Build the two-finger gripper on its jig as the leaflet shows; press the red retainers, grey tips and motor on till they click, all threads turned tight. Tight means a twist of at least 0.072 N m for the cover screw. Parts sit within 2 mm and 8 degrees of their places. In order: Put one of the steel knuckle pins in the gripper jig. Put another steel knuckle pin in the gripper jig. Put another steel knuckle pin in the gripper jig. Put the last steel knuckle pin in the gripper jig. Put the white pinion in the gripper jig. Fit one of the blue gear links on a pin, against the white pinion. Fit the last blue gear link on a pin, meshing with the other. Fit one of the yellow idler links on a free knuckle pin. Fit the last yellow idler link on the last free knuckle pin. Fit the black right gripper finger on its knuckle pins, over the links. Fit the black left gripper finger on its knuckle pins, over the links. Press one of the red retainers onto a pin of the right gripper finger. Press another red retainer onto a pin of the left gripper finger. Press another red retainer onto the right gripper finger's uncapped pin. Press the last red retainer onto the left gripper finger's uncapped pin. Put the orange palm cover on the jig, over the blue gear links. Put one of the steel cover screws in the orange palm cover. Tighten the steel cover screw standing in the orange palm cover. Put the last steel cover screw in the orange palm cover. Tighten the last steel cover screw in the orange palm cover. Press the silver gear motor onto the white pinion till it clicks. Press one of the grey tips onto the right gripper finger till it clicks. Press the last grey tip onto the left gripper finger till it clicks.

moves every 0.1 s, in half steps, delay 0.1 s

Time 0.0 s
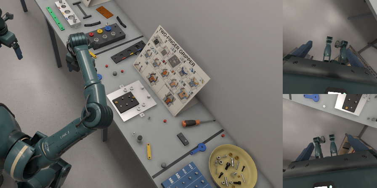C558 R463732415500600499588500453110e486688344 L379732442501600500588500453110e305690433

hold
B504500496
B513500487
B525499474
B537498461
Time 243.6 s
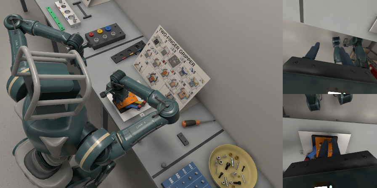C558 R503791418500600499411500545014e555717367 L451776456501600500554500416065e379724477

R500500500500384500500
R500500500500384500500
R500500500500384500500e504506498
R500500500500384500500
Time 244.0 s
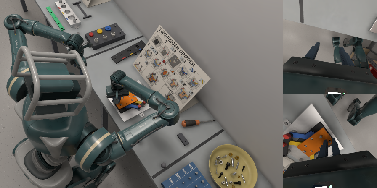C558 R503790418500600499408499460014e556720367 L451776456501600500554500416065e379724477

R500500500500382500500
R500502500500384500500
R500500500500384500500
R500500500500384500500
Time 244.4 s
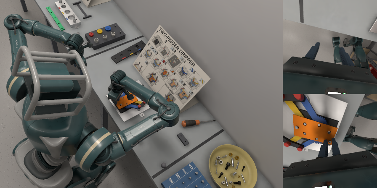C558 R503791418500600499473499404014e556723367 L451776456501600500554500416065e379724477

R500500500500384500500e504508498
R500500500500384500500
R500500500500384500500
R500500500500384500500e502508500
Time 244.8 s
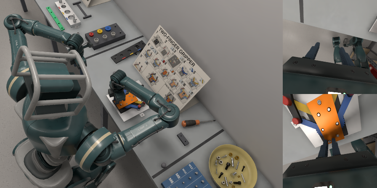C558 R503790418499600499558500418014e557725367 L451776456501600500554500416065e379724477

R500500500500384500500
R500500500500384500500
R500500500500384500500
R500500500500382500500e500502500
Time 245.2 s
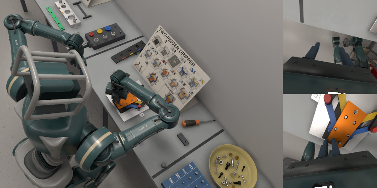C558 R503790418499600499600501504014e557727367 L451776456501600500554500416065e379724477

R500500500500390500486
R500500500500434500500
R500500500500478500500
hold
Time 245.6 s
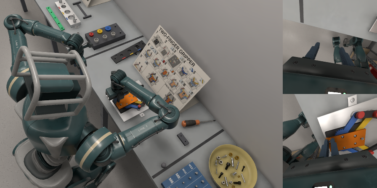C558 R503790418500600499584501554008e557727367 L451776456501600500554500416065e379724477

hold
hold
R500500500500548500500
R500500500500598500500
R500500500500614500500e498490500
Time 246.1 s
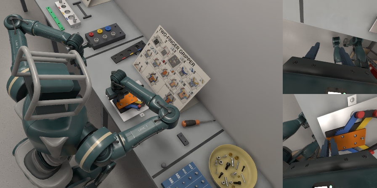C558 R503790418500600499595501531008e557727367 L451776456501600500554500416065e379724477

R500500500500610500500
R500500500500582500500
R500500500500554500500
R500500500500542500500
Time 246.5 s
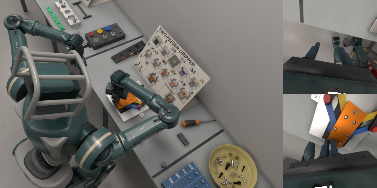C558 R503790418499600499592500462008e557726367 L451776456501600500554500416065e379724477

R500500500500538500500
R502500500500538500500
R502500500500542500500e498490500
R502500500500570500500
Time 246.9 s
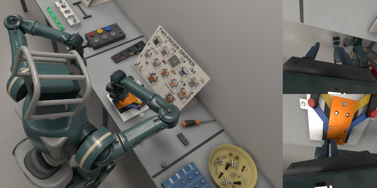C558 R503790418499600499576500436008e557725367 L451776456501600500554500416065e379724477

R502500500500600500500
R502500500500612500500
R502500500500614500500e496484500
R502500500500616500500
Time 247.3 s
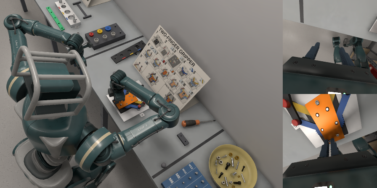C558 R502791418499600500513500401008e556723367 L451776456501600500554500416065e379724477

R502500500500616500500
R502500498498616500500
R502500498498610500500
R500500500500464500500
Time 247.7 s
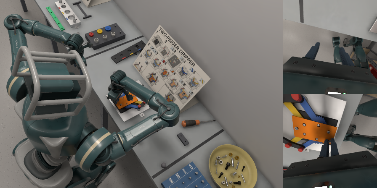C558 R503791418499600500432499427008e556721366 L451776456501600500554500416065e379724477

R498500500502418500500
hold
hold
hold
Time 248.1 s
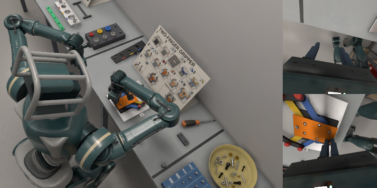C558 R503791418499600500453500411008e556722366 L451776456501600500554500416065e379724477

R498500500500538500500e496490502
R498500500500574500500
R500500500500588500500
R500500500500584500500
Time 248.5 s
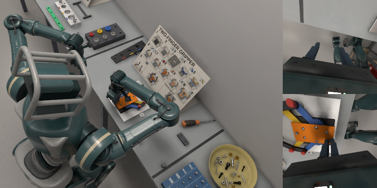C558 R503791418500600500425500433008e556721367 L451776456501600500554500416065e379724477

R500500500500560500500
R500500500500536500500
R500500500500526500500
R500500500500524500500
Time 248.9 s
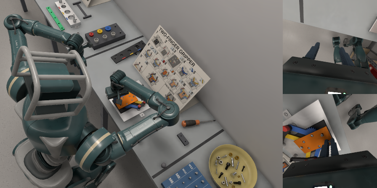C558 R503791418500600500405500468008e556720367 L451776456501600500554500416065e379724477

hold
R500500500500506500500
R500500500500502500500
hold
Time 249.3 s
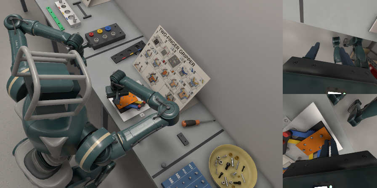C558 R503791418500600500403500477007e556720367 L451776456501600500554500416065e379724477

R500500500500508500500e498492500
R500500500500546500500e498490500
R500500500500582500500
R500500500500570500500
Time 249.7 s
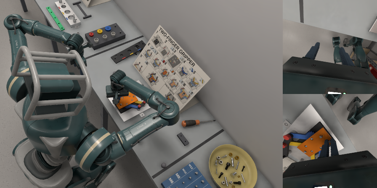C558 R503791418500600500400500500008e555719367 L451776456501600500554500416065e379724477

R500500500500542500500
R500500500500526500500
R500500500500522500500
R500500500500514500500
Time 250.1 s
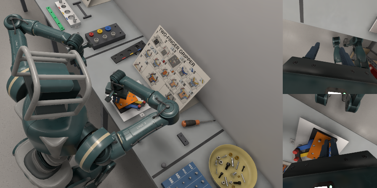C558 R503791418500600500405500532008e555718367 L451776456501600500554500416065e379724477

hold
hold
R500500500500534500500e494488503
R500500500500568500500
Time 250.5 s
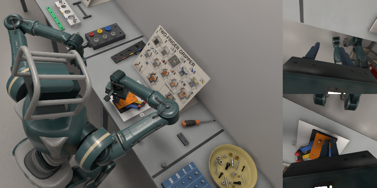C558 R503791418500600500408501539008e555717367 L451776456501600500554500416065e379724477

R500500500500578500500
R500500500500572500500
R500500500500546500500
R500500500500518500510
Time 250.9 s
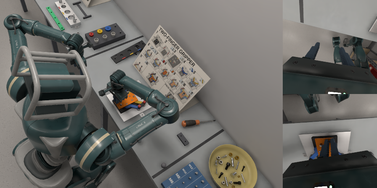C558 R503791418501600499440501580008e554715367 L451776456501600500554500416065e379724477

R500500500500502500508
hold
hold
hold
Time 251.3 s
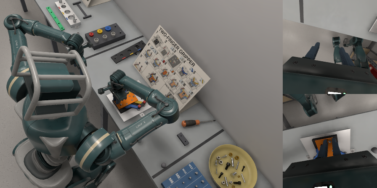C558 R503791418501600499443501582016e554715367 L451776456501600500554500416065e379724477

hold
R500484500
R502470498
R509472485498502502500
R519480466496502504500
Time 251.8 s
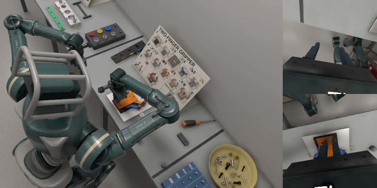C558 R504786417500600499443501582016e555713365 L451776456501600500554500416065e379724477

R533490441495500509500
R547498419493500511522
R554502407489502513500e538514390
R556502405489502513500e530518383
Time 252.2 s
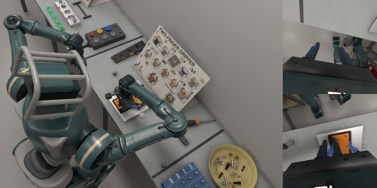C558 R513785401492599494444501583028e563715346 L451777456501600500554500416065e379724477

R556500405489502513500e523524375
R556502405489502513500e511528379
R554502409491502513500e499528382
R551500415491500513500
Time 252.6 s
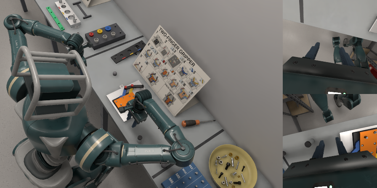C558 R526785378480597487445500584038e565721318 L451776456501600500554500416065e379724477

R542500430491500509500
R531502445493500507500
R521500462494500505500
R514500477
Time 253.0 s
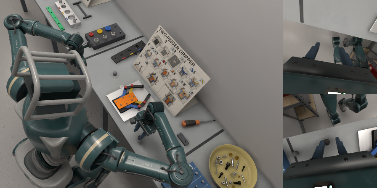C558 R532785368475595483445501584038e562726304 L451776456501600500554500416065e379724477

R507500491498500500500
R502500498
hold
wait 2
R504512502500500502500
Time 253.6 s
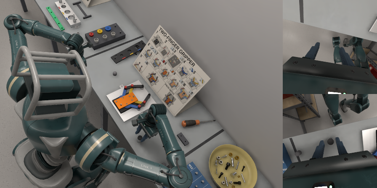C558 R533785366475595482445501584038e562727302 L451776456501600500554500416065e379724477

R506526503
R504530502
R500530502502502500500
R500526500
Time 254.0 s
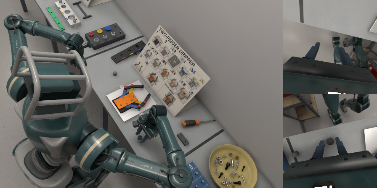C558 R534790367474595483445501584038e562729303 L451776456501600500554500416065e379724477

R500520500500500500500
R500512500
hold
hold
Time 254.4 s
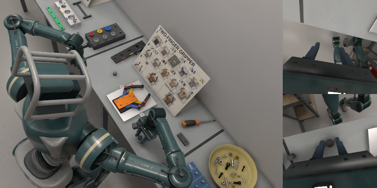C558 R534794367474595483446500584038e563730303 L451776456501600500554500416065e379724477

R500500500500500500463
hold
hold
hold
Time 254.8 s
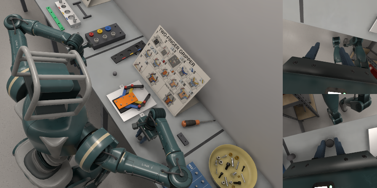C558 R534794367474595483446500584025e563730303 L451776456501600500554500416065e379724477

hold
hold
R500482500
R500464500
R500452502
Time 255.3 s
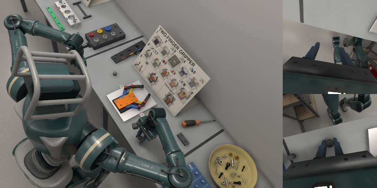C558 R534791367474595483446500584024e562729303 L451776456501600500554500416065e379724477

R497450506
R485452530e507470533
R469458557e514460569
R457476580e517462597
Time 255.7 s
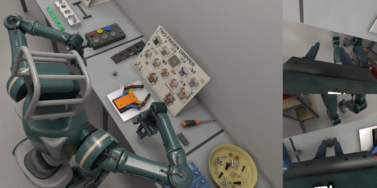C558 R531781371474595483446500584024e564723310 L451776456501600500554500416065e379724477

R448492595e512468613
R447500599e503474620
R447500599e494480615
R448500595e486486610
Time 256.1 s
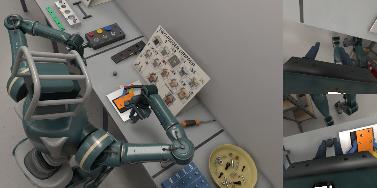C558 R520779392475595482446501584024e564717336 L451776456501600500554500416065e379724477

R452500589502500500500e481492598
R461500574e479496580
R469502557e481498560
R481508536e487502537
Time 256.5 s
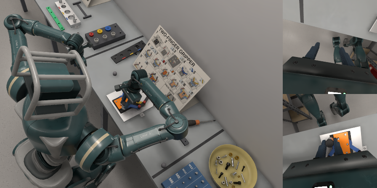C558 R510779409475595482445501584024e560715355 L451776456501600500554500416065e379724477

R492512519
R499508506
hold
R500500500
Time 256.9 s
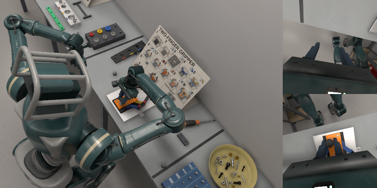C558 R509780413475595483446500584024e559716357 L451776456501600500554500416065e379724477

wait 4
R500502500
R500508500
R498510498
R498508498
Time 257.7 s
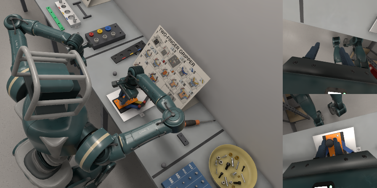C558 R509782413475595483446501584024e559717358 L451776456501600500554500416065e379724477

R500508500
R500508502
R500508500
R500508500
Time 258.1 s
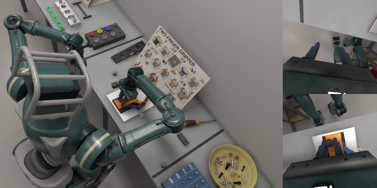C558 R508783413475595483446500584024e559717358 L451776456501600500554500416065e379724477

R500506500
hold
hold
hold
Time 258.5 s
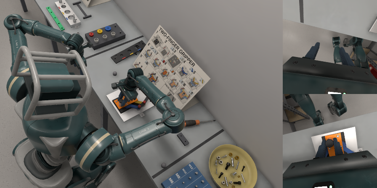C558 R508785413475595483446500584024e559718358 L451776456501600500554500416065e379724477

R500502500
R500506500
R500510500
R500512500
R500516500
R500518498
R500518498
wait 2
R498512498
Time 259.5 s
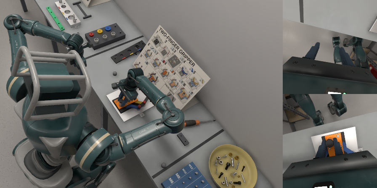C558 R509785413475595483446500584024e559718358 L451777456501600500554500416065e379724477

R498508498
R498502498
R498500498502498500514
hold
hold
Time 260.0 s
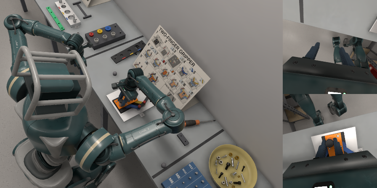C558 R508785413475595483445500584033e559718358 L451776456501600500554500416065e379724477

R502498500500500500500
hold
R500500502
hold
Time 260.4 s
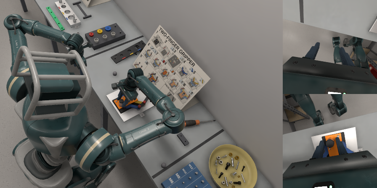C558 R508785413475595483445500584038e559718358 L451776456501600500554500416065e379724477

hold
hold
R500486498
R500470498
R500460500
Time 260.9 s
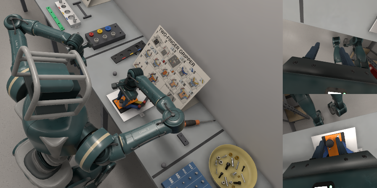C558 R508782413475595483445500584038e559717357 L451776456501600500554500416065e379724477

R502458500
R511466491504490500500
R526478480508476501500
R545490464512460501500
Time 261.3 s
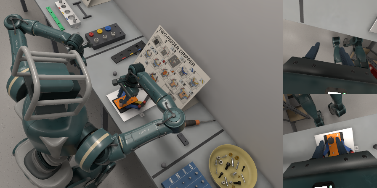C558 R510775411476596484440498580038e560714353 L451776456501600500554500416065e379724477

R560498454516448499500
R564500450516444499500
R560500452514446499500e516514430
R549502459512454499500e509508441
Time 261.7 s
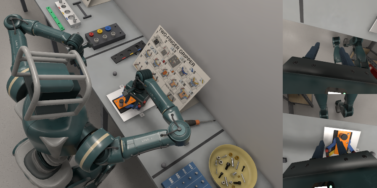C558 R523774402481597487415490551038e565718338 L451776456501600500554500416065e379724477

R539502468510464497500
R526500480506474497500
R517500488502484500500
R508500495
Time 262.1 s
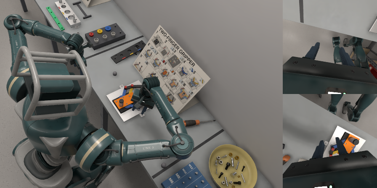C558 R530774395485598489405488528038e565719331 L451776456501600500554500416065e379724477

R502500500500498500500
R500500500
hold
B500500499
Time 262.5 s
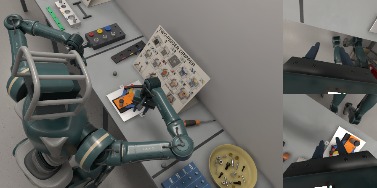C558 R531774395485598489404488526038e565719330 L451776456501600500554500416065e379724477

B500500490
B500499473
B500499456
B500499445
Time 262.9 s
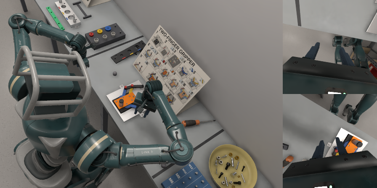C558 R534774388484598490406488533038e563719321 L459776455501600500548500412065e388724481

B500499441
B500499444
B500499454
B500500471
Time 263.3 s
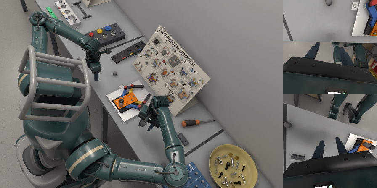C558 R538774371483598493413488548038e556719300 L475776450501600500533500405065e410724488

B500500489
hold
hold
hold
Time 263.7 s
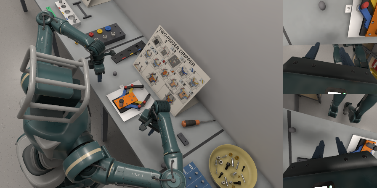C558 R538774369482598493414488550038e555719298 L477776449501600500531500405065e412724488

hold
R511506487502488498500
R523516470506472497500
R537526448510456495500
